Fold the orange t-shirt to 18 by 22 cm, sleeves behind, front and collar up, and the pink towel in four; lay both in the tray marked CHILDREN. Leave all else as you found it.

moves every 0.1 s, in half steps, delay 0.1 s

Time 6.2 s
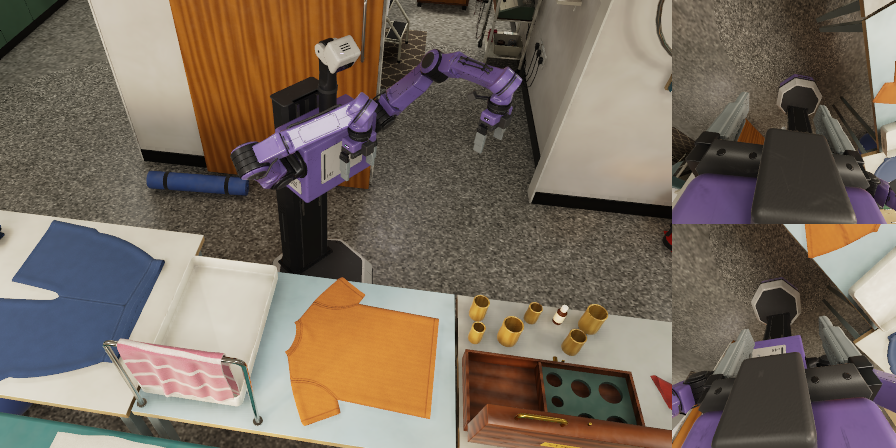C547 R523758545500600500428500431094e443732527 L627755579500600500427500431094e589728647

B532503577
B530502573
B527502566
B524502560
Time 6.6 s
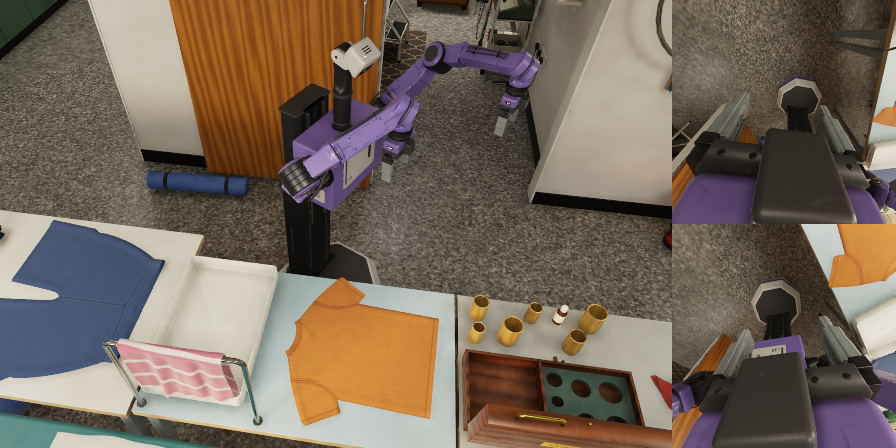C547 R551758546500600500444500417094e478732510 L644755602500600500444500417094e592728661

B522502553
L497498500 B518501543
B514501533
L497498497 B510501525
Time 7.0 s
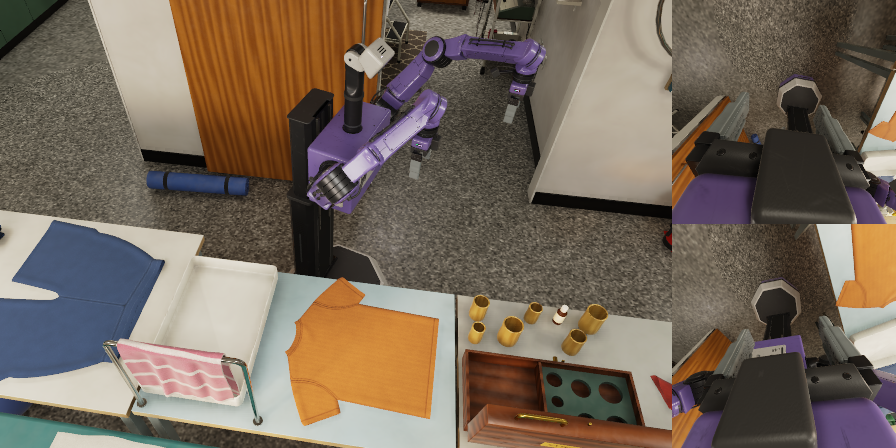C547 R570758551500600500458500409094e507732503 L654755620500600500458500409094e593728671

B506501516
R496498498 L497498497 B502501505
B502501495
R496500498 B504501487
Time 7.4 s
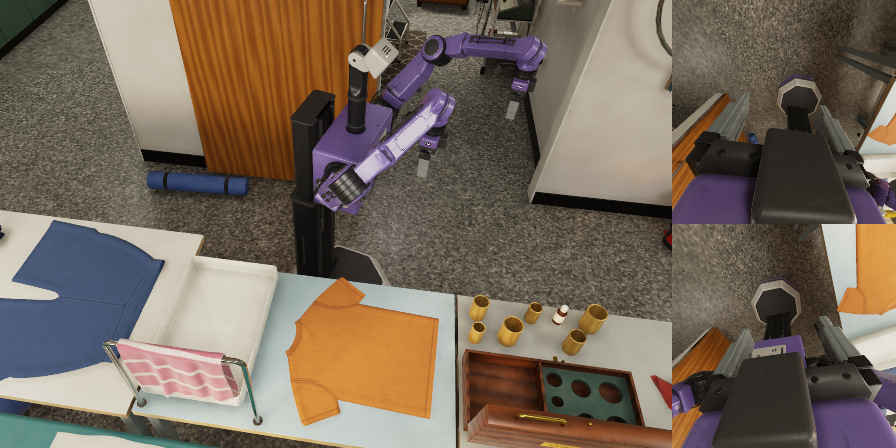C547 R572757552500600500460500408094e511732502 L655755622500600500460500408094e593728672

B506501478
B509500469
R500500497 B512500460
L500500497 B514500453
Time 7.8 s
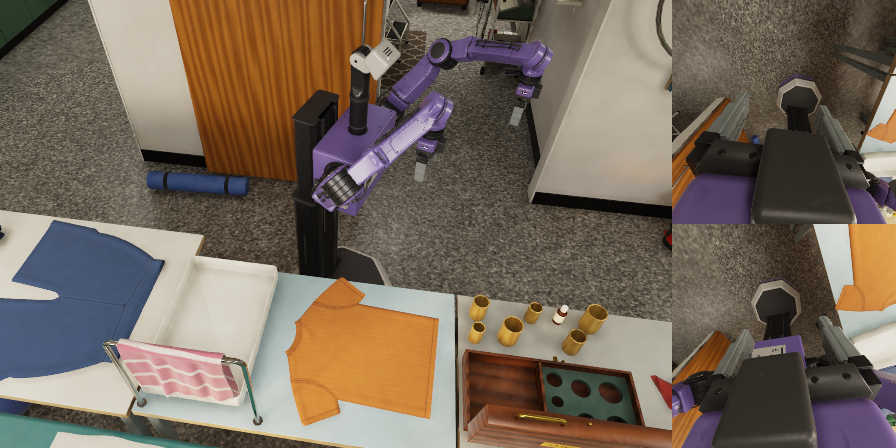C547 R570757546500600500454500411094e507732501 L657755612500600500454500411094e598728667

L499500496 B516500445
B518500438
B520499431
L500500497 B521499425
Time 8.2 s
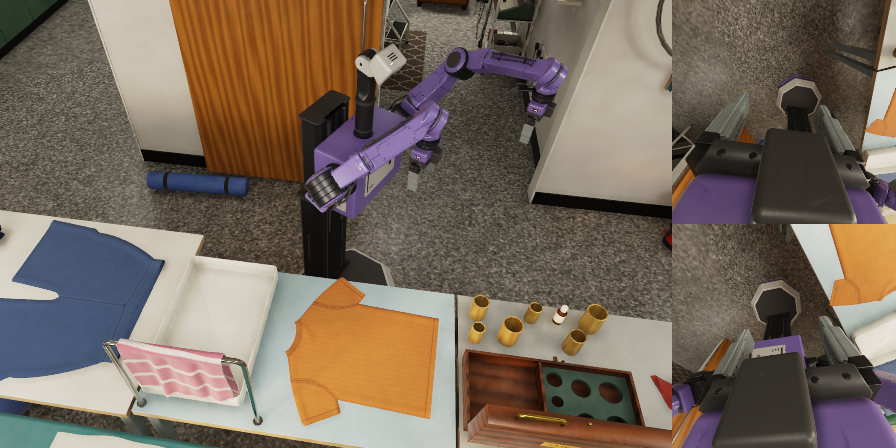C547 R565757534500600500441500419094e496732500 L661755586500600500441500419094e610728650

R499500498 B523499420
B525498416
B526498411
L499500496 B526498409
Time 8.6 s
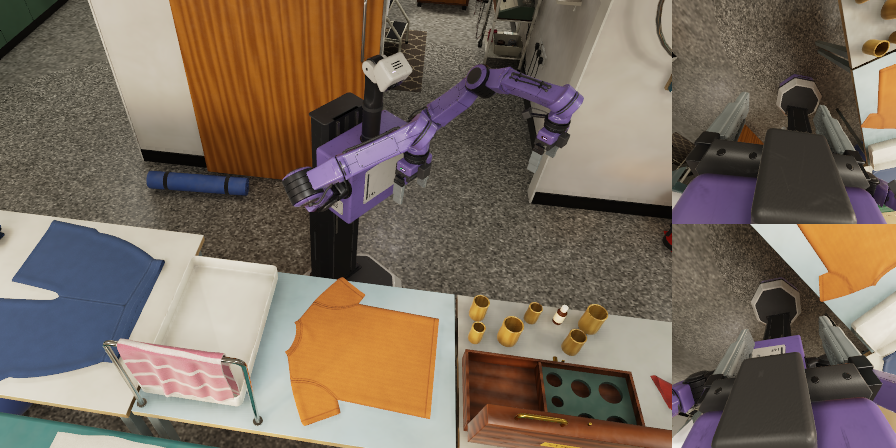C547 R553757517500600500423500436094e476732501 L659755543500600500423500436094e626728615

B526498408
B527497407
B527497406
B527497409
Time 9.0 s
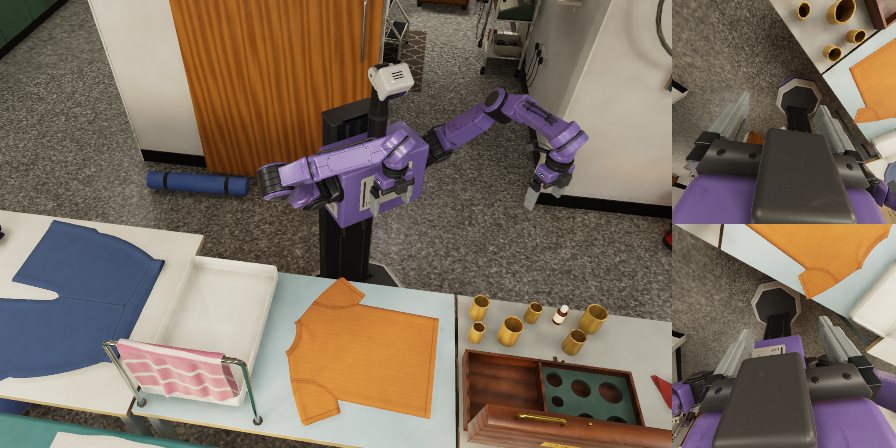C547 R536757504500600500409500458094e458732508 L645755502500600500409500458094e632728580

B527497412
R498500501 B526497415
B524497418
L500498503 B523498423
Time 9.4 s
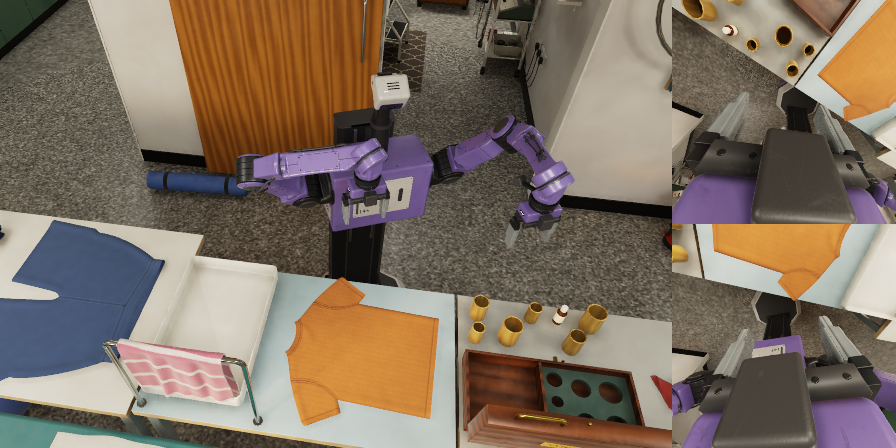C547 R518758495500600500402500481094e443732518 L623755466500600500402500481094e629728546

B522498429
B520498435
B518498440
B516498448
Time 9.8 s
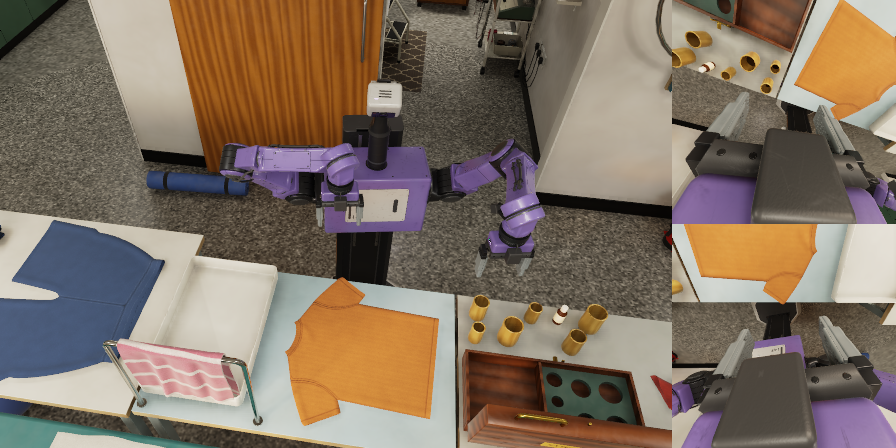C547 R503758491500600500400500498094e434732526 L602755445500600500400500498094e623728525

B514499456
L503500503 B512499464
R503498500 B510499470
B507499477
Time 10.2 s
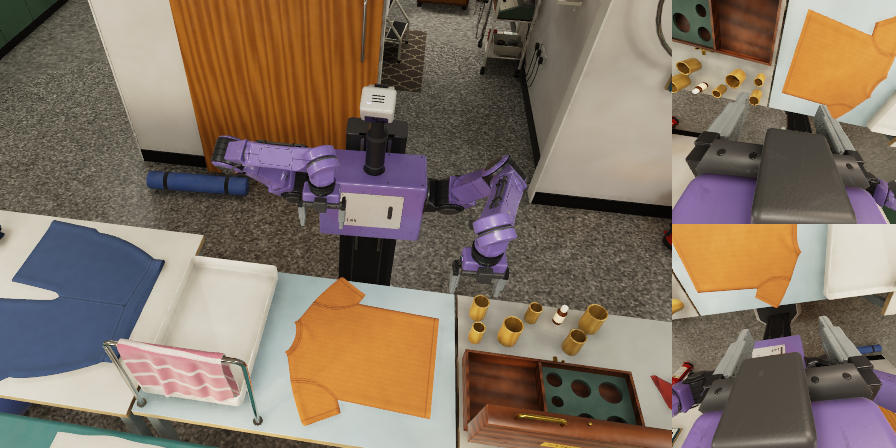C547 R493758491500600500401500511094e428732534 L585755432500600500401500511094e615728508

R503500500 B504499486
L503498503
hold
hold
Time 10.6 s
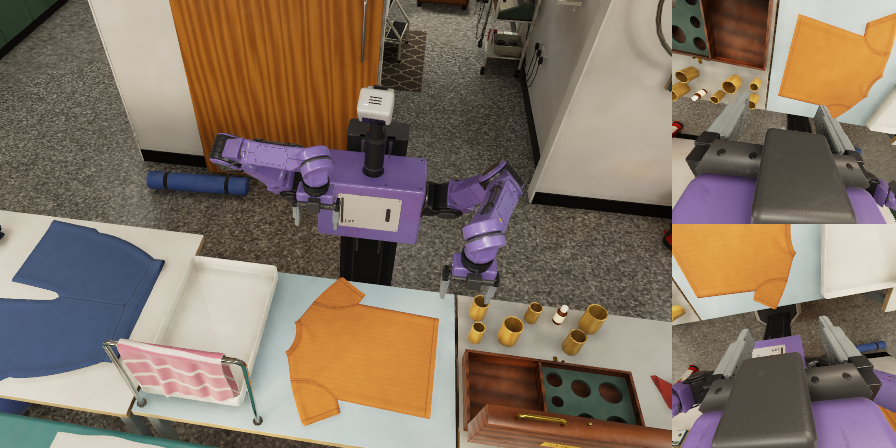C547 R490758490500600500401500514094e427732537 L580755429500600500401500514094e612728502

hold
hold
hold
hold
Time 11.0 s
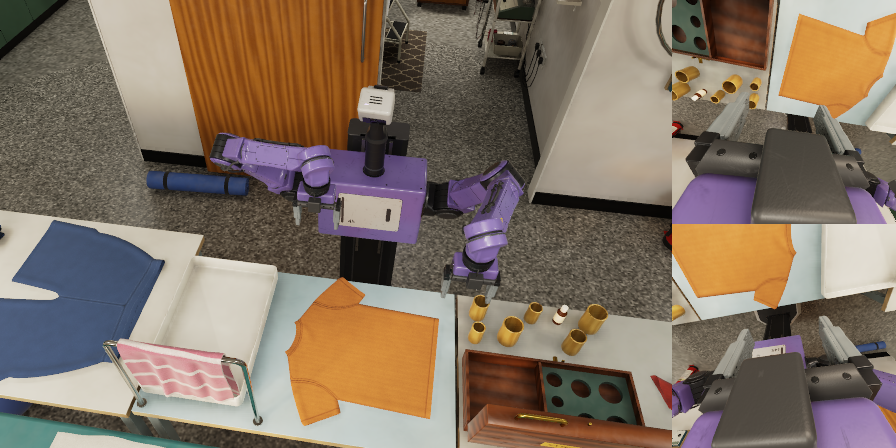C547 R490758490500600500401500514094e427732537 L580755429500600500401500514094e612728502

hold
R507512499500500500460 L499512508500500500460 B500500500
R514528498500498500460 L499528517500502500460
R523548499500496500460 L498550531500508500460
R531564499500492500481 L499566541500514500478
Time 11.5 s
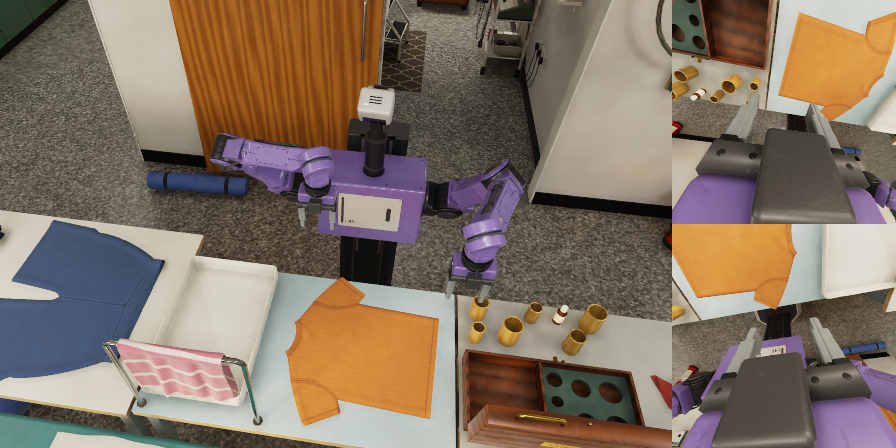C547 R491759490500600500401500514055e427733536 L580757431500600500401500515054e614728503

R537576500500486500500e494526460 L498582549500526500500
R540584500500480500500e496532453 L498588552500534500500e577530518
R537584500500476500500e496534453 L496586551500542500500
R534578500500472500500 L497580545501546502500
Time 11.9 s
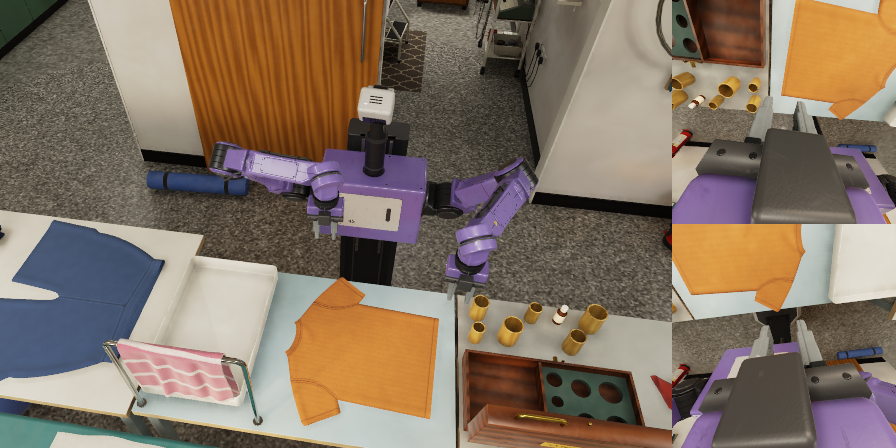C547 R497771490500600500400500507036e426736530 L580769438501600500404501527032e625730507

R530570504499472498500 L497572542501548502500
R525564505500472497500 L499566538501546502500
R522560504500472497500 L498562534500546500500
R520556504502472499500e501530465 L498558531500546500500
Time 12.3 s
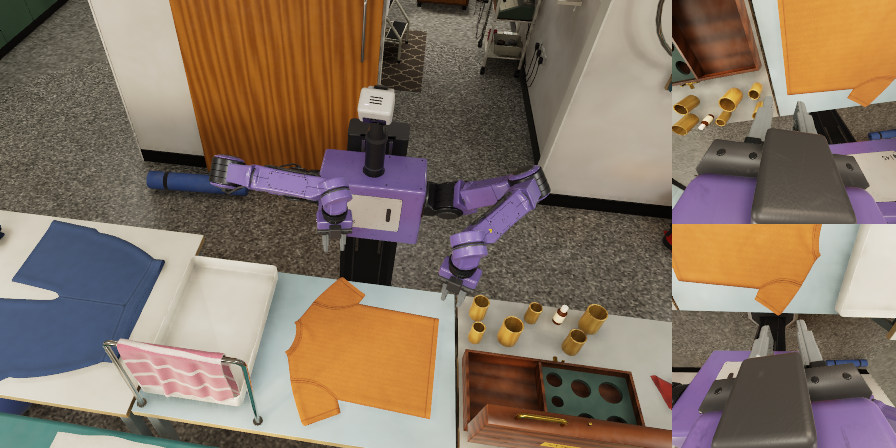C547 R502784490500600500400500491036e426741524 L580782445500600500414500552032e635737508

R520554504500472500500e502530466 L498556528502548499500
R520552504500474500500e504530468 L498554528500548500500
R518552506500474500500e504530470 L498554528500548500500
R517550507500472500500 L498552528500546500500
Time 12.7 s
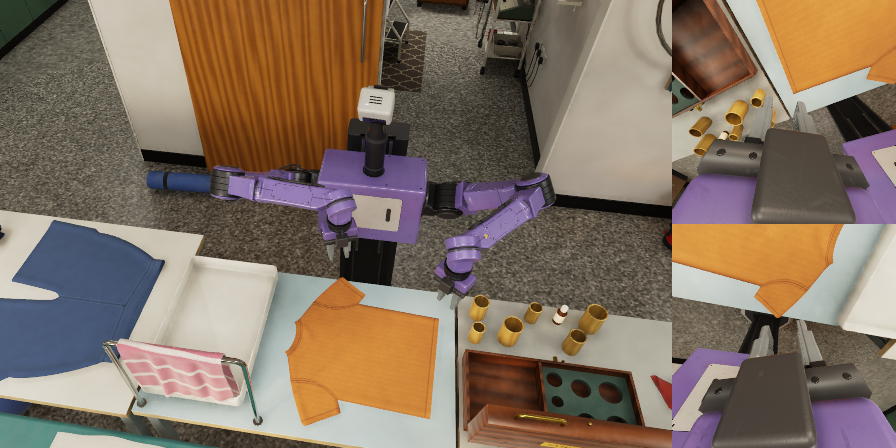C547 R506793491500600500403500475036e426746518 L579792450500600500432500573032e641743508

R514550507500472500500 L500552527500546500500
R514550507500472500500 L501552526500546500500
R514550507499474498500 L500552524500546500500e523540493
R514552509499474498500 L498552525500546500500e522540494
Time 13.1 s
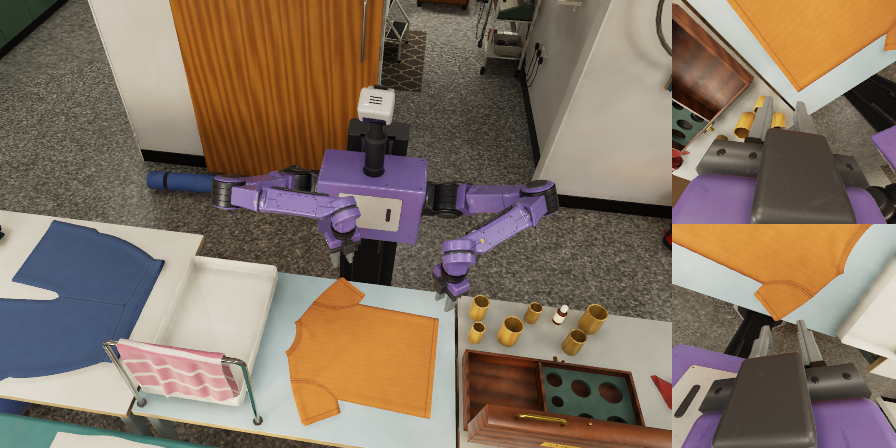C547 R508803492500600500409500458036e427752512 L579802456500600499458501591032e646750507

R514552509500472500500 L498554525502548499500e520540493
R512554511500472500500 L500556527500548500500e519538497
R512556511500472500500e506542473 L500558527500546500500e517538498
R512562514500474500500e503546473 L500562527501546502500
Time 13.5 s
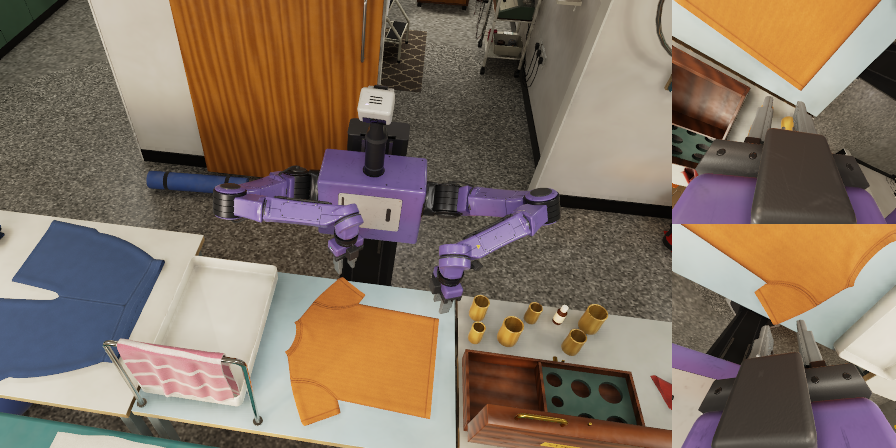C547 R510811493500600500416500445036e428756509 L579811459500600500481500598032e649756506

R512570516500472500500e506550473 L499570530501546502500
R511578519500474500500e506552473 L501580531500546500500
R508590525500478500500e503556476 L502594536500538500500
R506598529500484500500e504560478 L502600536500528500500
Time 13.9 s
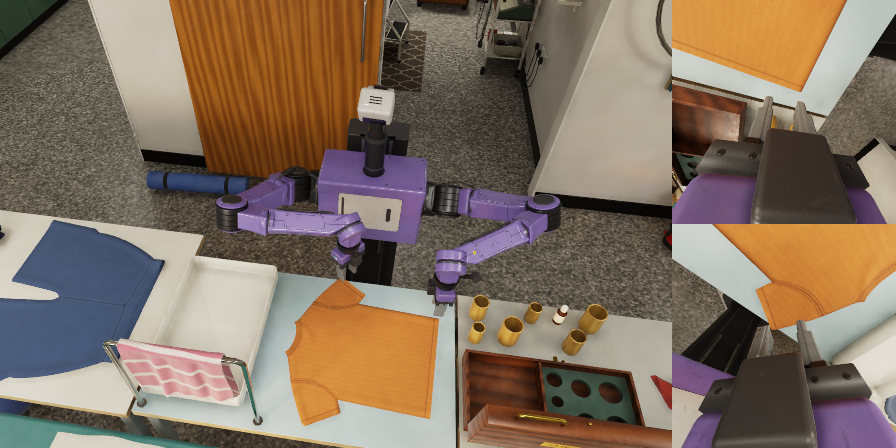C547 R513824496500600500427500431036e430766503 L579824465500600500511500599032e652764506

R503596531e503554482 L502596536
R502584530e501550486 L501584528
R501566526 L501566523500502500500
R499548520 L500550516
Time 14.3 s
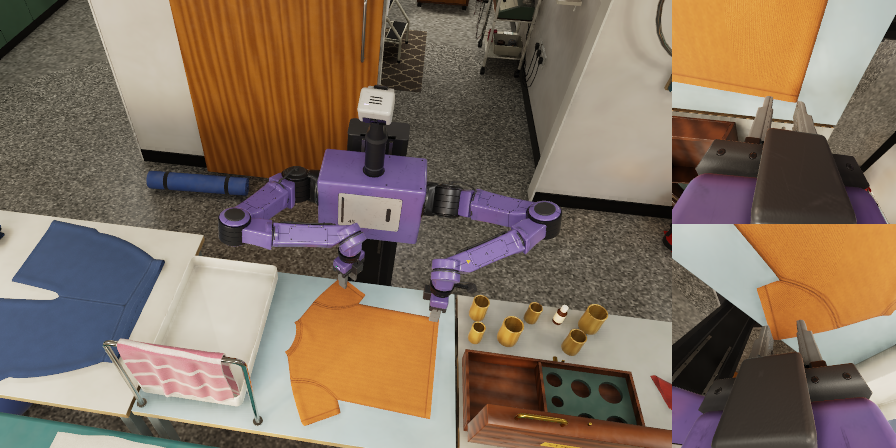C547 R513840501499600500431500428036e430775500 L579840470500600500520500598032e654770506

R498530513499500498500 L501530510
hold
hold
hold
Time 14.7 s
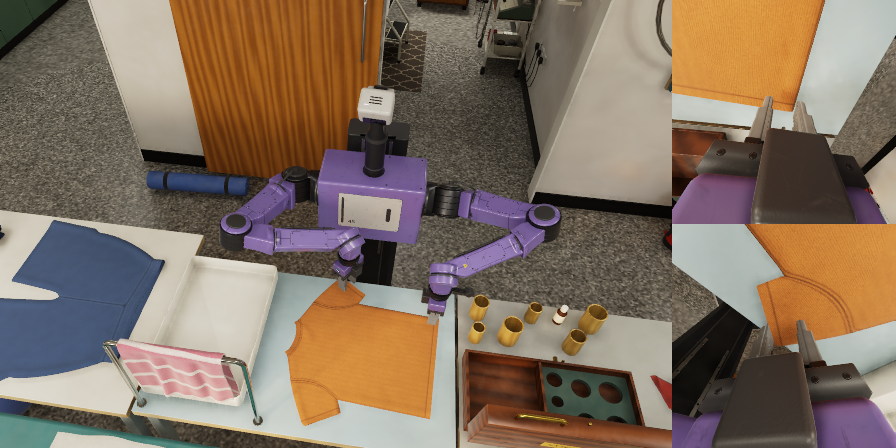C547 R513845503500600500431500427036e430777500 L580845472500600500521500598032e654771506

hold
R502502499 L500504500
R502508499 L500508500
R500514500 L500514500
R499520498 L500518497
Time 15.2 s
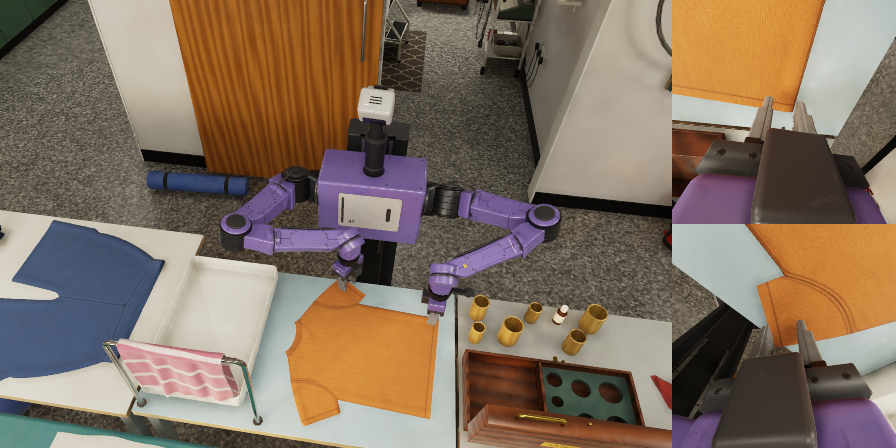C547 R513845503500600500431500428036e430778500 L580846472500600500521500598032e654771506

R499524498 L500524497
R499528498e503524497 L499526498
R499526498 L500526500
R500522500 L500522500
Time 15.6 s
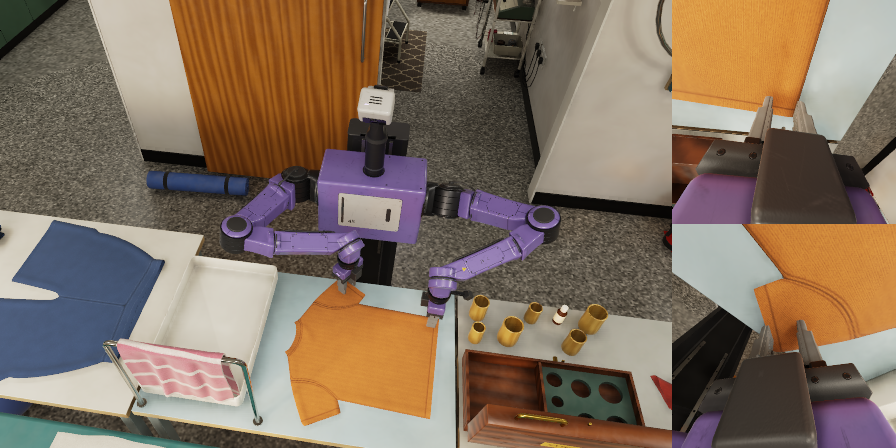C547 R513850503500600500431500428036e431781500 L580850472500600500521500598032e653772504

R500518500 L500518500
R500514500 L500514500
hold
hold
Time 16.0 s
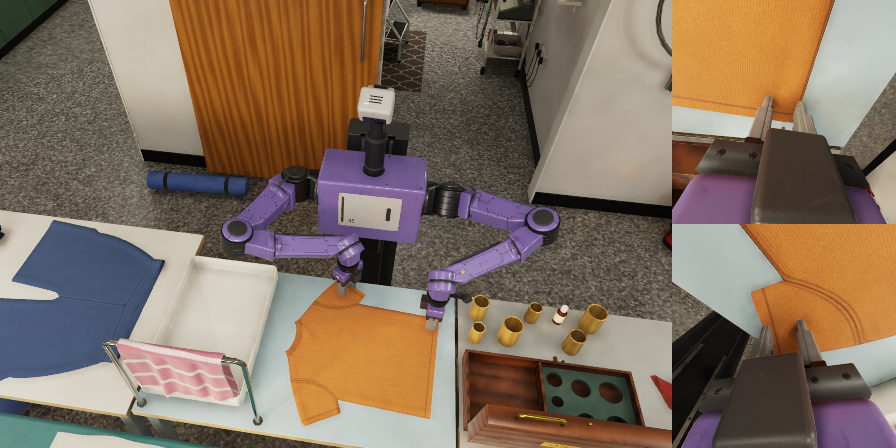C547 R513852503500600500431500427036e431782499 L580853471500600500521500598031e653772503

hold
L500504500500500500500
R500506500501500502494 L500504500500500500494
hold
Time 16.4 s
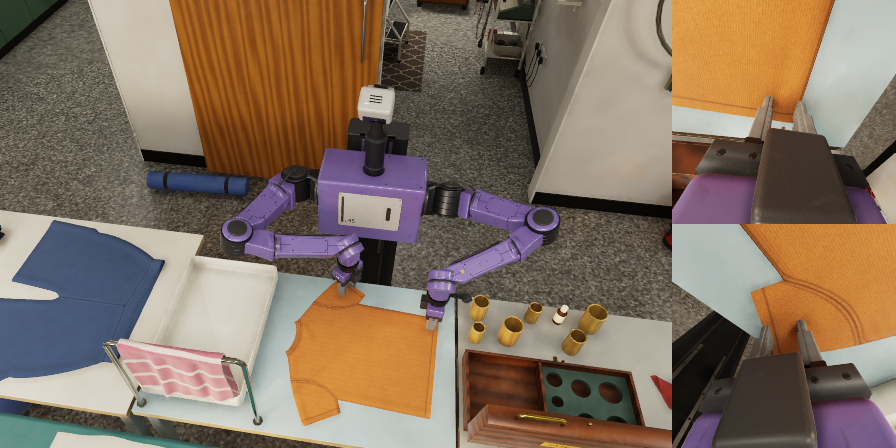C547 R513852503500600500431500427030e431783500 L580853471500600499521501598026e653772503

R499506498501500502494 L500504500502500499494
R499506498500500500500
R499506498500500500494 L500504500502500499494
hold
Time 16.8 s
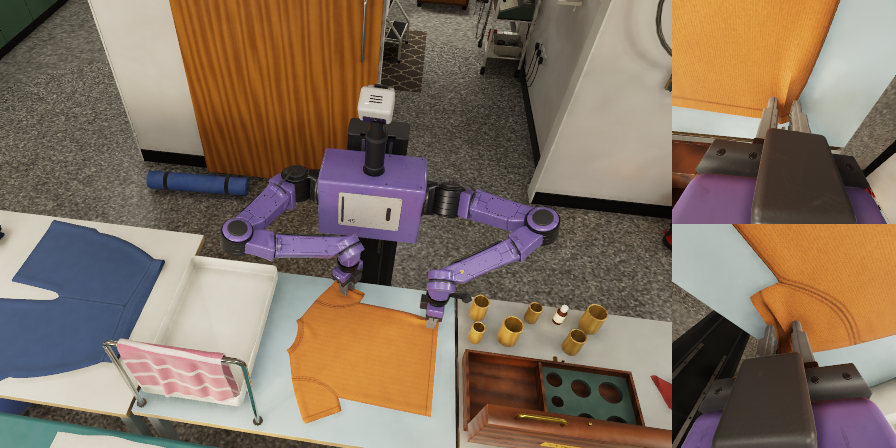C547 R513852503500600500431500427018e431782499 L580853471500600499521501598014e653772503

R499506498500500500494 L500504500501500502495
hold
R499506498500500500496 L500506500501500502497
hold
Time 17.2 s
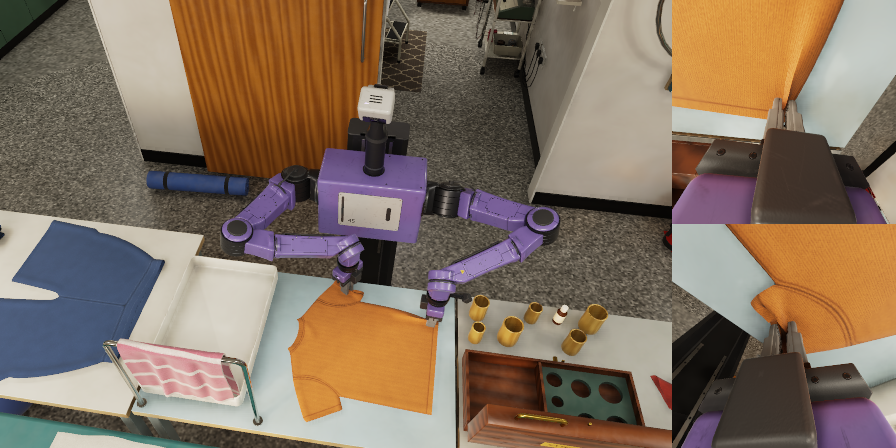C547 R513852503500600500431500427008e430783500 L579853471500600500521501598004e653772503

R500506500500500500497
hold
L500504500502500499497
hold
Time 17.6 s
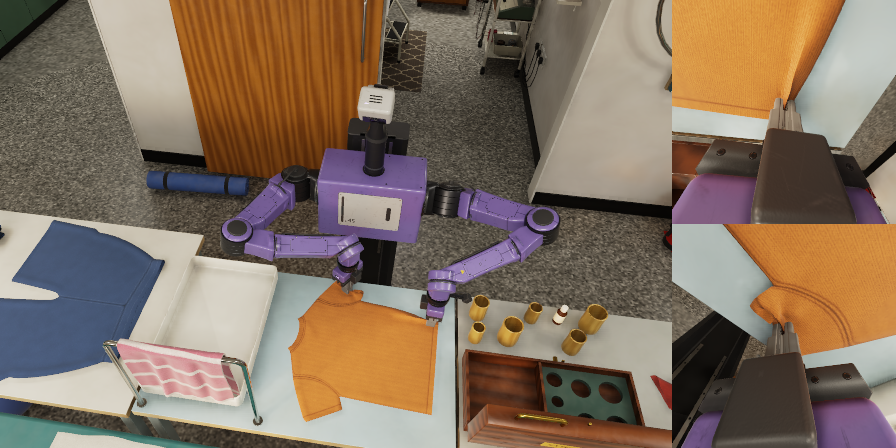C547 R513852503500600500431500427004e430783500 L579853471500600500521500598004e653772503

R500506500501500502497
L501504502500500500504
hold
R500506500500500500504
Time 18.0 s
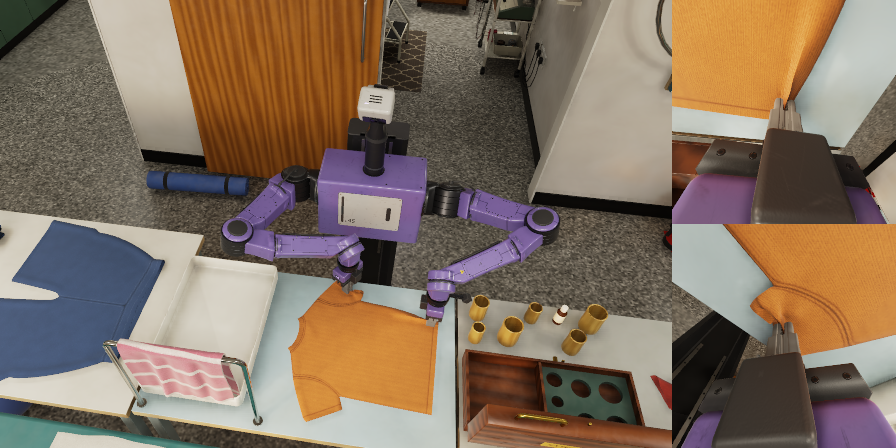C547 R513852503500600500431500427004e431782499 L580853471500600499521501598004e653772503

hold
hold
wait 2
R499500498504500505500 L500502500
R499492496505500509500 L500500500
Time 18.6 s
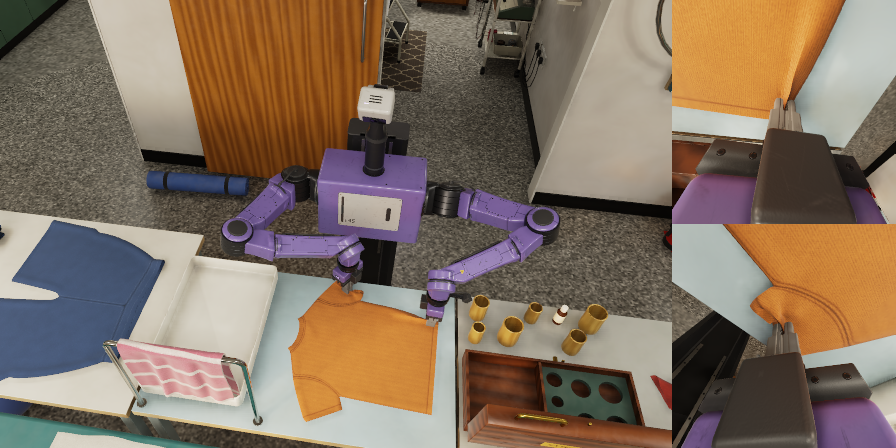C547 R513852503500600500431500427004e431782499 L579853471500600499521501598004e653772503

R498480491509498516500 L500496497
R498466489511496522500e541462480 L500490497
R497458484514494525500e547454481 L499486496
R497452481515492529500e554452480 L499484493
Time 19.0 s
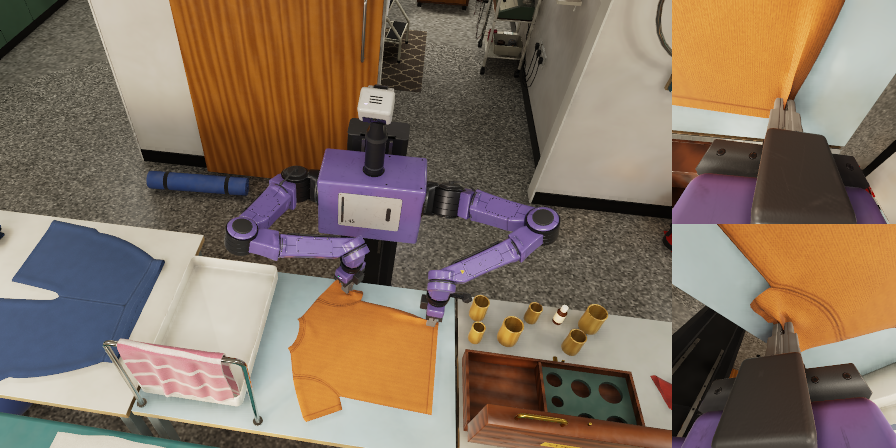C547 R513848501489599506433497426004e437777496 L579851471500600500521500598004e653772503

R495452476515488529500e552448484 L498482491
R494452471515484529500e555450487 L498482489
R494454468515482527500 L498484489
R494456466515478524500 L497484487
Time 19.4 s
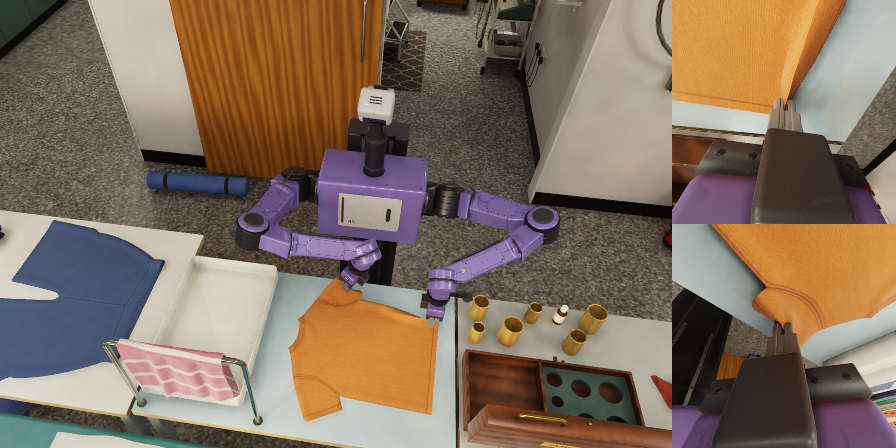C547 R512841497474596513439493421004e443770494 L579849469500600500521500598004e653771503

R493460461514476522500 L497486487
R490464458513474521500 L498486486
R489468454513472518500 L497488484501500502500
R489472454513470515500e530490495 L497488484
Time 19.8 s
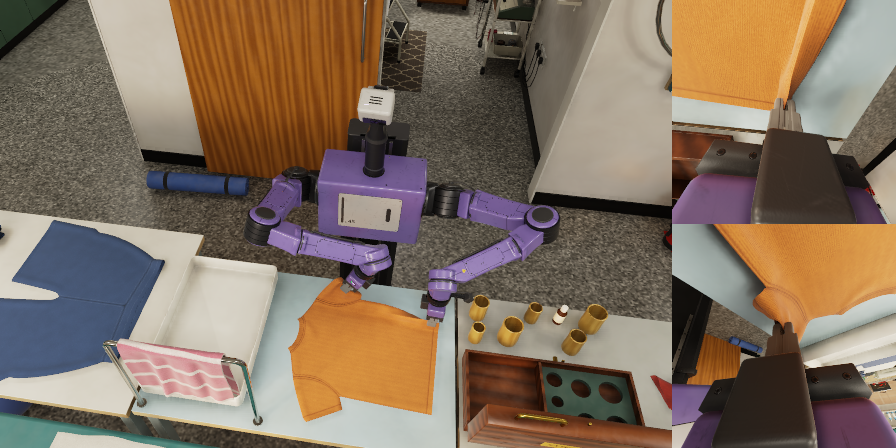C547 R511834491460590516451493413004e451763493 L579846467500600500521500598004e652770503

R489476451515470511500 L496490483506500500500
R488480450517470507500 L496490483509500498500
R488486447521472503500 L497492481513500497500
R487490445523472499500 L497494481517500496500
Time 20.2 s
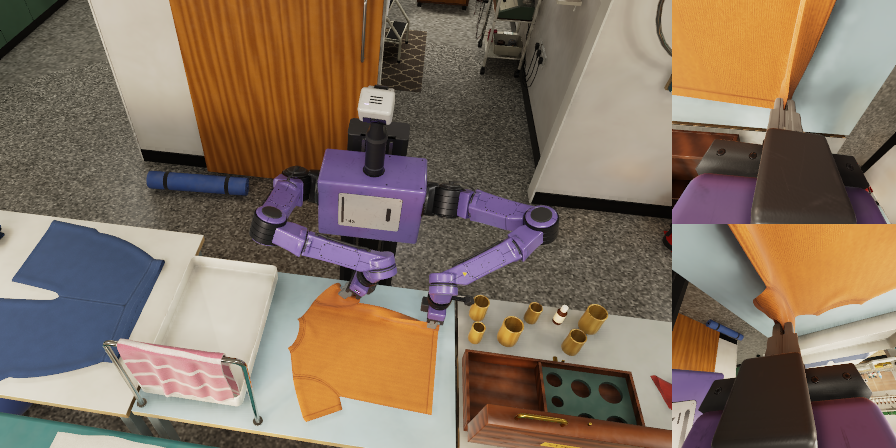C547 R509830482452586516467499406004e456762493 L578844464500600503521497598004e650768501

R488496447524474495500 L497496481520500496500
R488500450526476493500 L496498483523500496500e467492465
R488504450526478491500 L496498483526500496500e467494465
R489508451526480491500e508522493 L496500483527500495500e462496462
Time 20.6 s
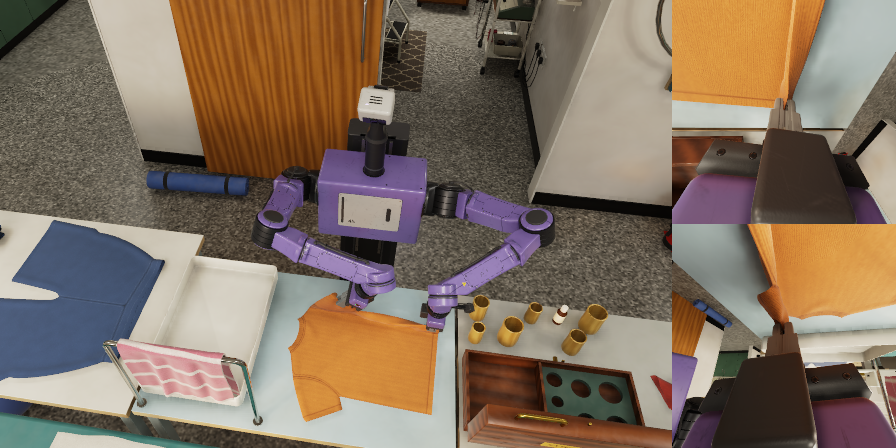C547 R507829473451584522481515403004e457765492 L578844461503599515520485597004e645766496

R491512453526480488500e509516495 L496502483527500495500
R490518455525482486500e512512495 L495504485529500494500
R490520458525484483500e510516494 L497506487529500494500
R489524460527484482500e512522492 L498506486529500494500
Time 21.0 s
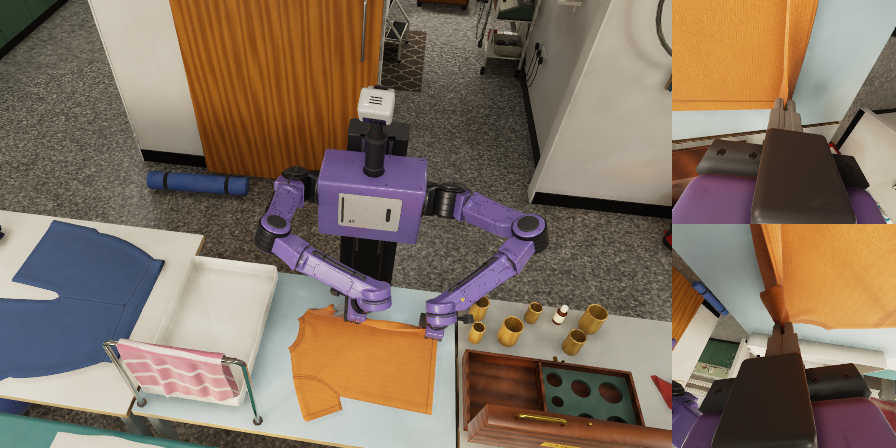C547 R505832464455584531495533406004e459769490 L577844458507594533519466592004e636765488

R490528461525484481500e509532492 L498508486527500495500
R491532463524486479500e513532491 L498510486527500495500
R494536466523486478500e510534494 L498512489524500495500
R494538468522488476500 L498512491523500496500
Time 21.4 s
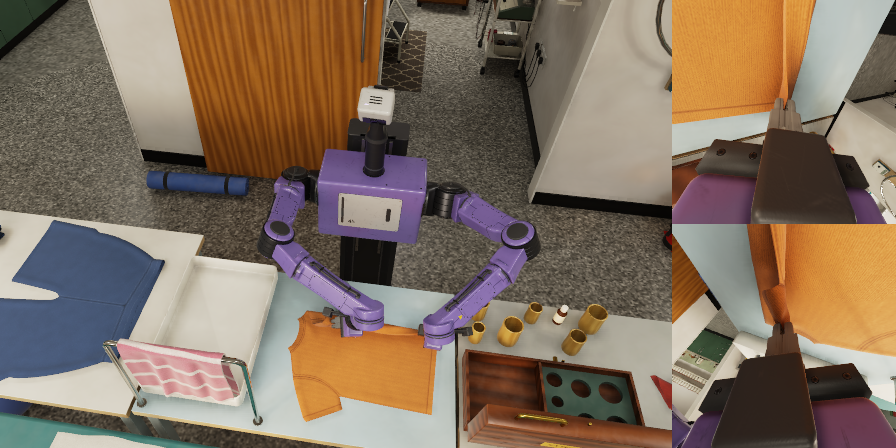C547 R503837458462583541508547412004e461774489 L577846456510587548518451585004e629766482

R495542473519488473500 L498512491520500496500
R495544476516490470500 L498514491519500497500
R494542481512492471500 L498514494513500497500
R495538485509496474500 L499512496509500498500
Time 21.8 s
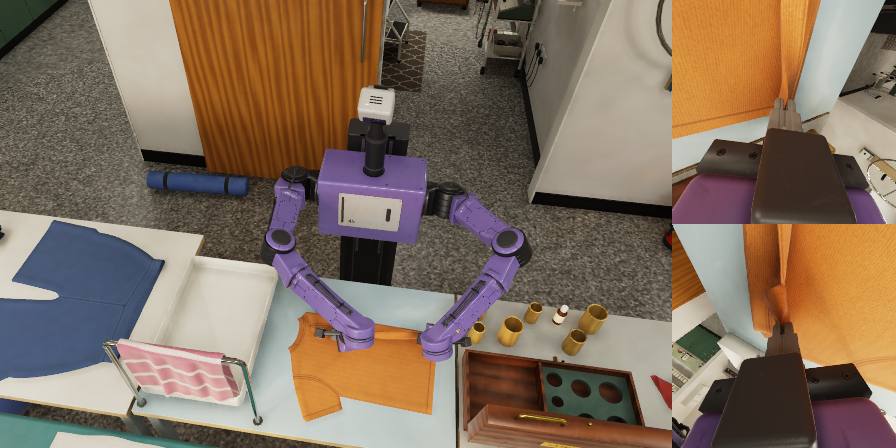C547 R502843454472584547520553418004e462780488 L576848454511582557517442580004e624768479

R496530490506498479500 L500510497
R498524494503498485500
L500504500502500499500
L500502500
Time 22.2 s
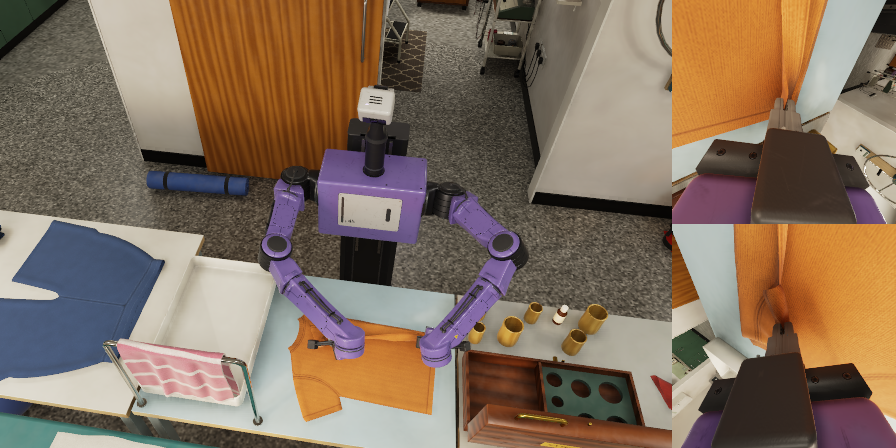C547 R502848452481585550528553420004e459786488 L576849454512580559517440578004e621769477

hold
hold
L500500500
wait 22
R500500500502500499524 L500500500500500500517
